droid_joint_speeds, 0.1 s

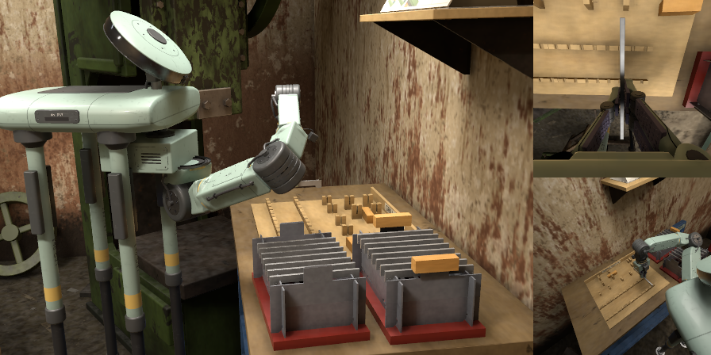R joints 35 109 -53 125 -52 106 82, 475 171 190, 0 0 -100, 33 -94 0, 5. Torso joints 611. Base. Camera 775 -1408 630, -22 94 -26, 98 22 -3

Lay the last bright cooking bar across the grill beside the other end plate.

[0.78, 0.01, 0.22, 0.02, 0.17, 0.11, -0.64, 1.00, -0.003, 0.000, 0.000, 0.00]
